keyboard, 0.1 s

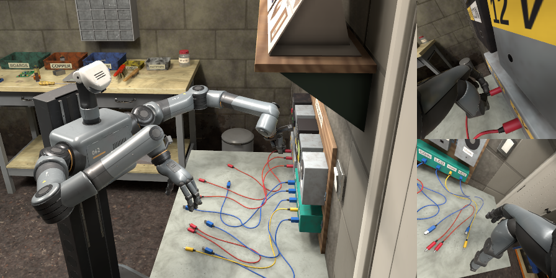R -107 798 1178, 0 100 0, 82 0 -57, 96, tips 17 -13 122, 29 106 123, 6 107 125, -18 107 121. L 304 924 1701, 33 94 -3, -11 0 -99, 0, tips 14 -42 107, 24 -53 109, 6 -45 63, -14 -43 57. Base. Camera 1002, -1 45 89, 100 3 0

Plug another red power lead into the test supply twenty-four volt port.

L> a3 w2 thumb -2 12 5 index 1 -13 5 middle 0 1 4 ring 0 1 3 B 0 0 -0.1
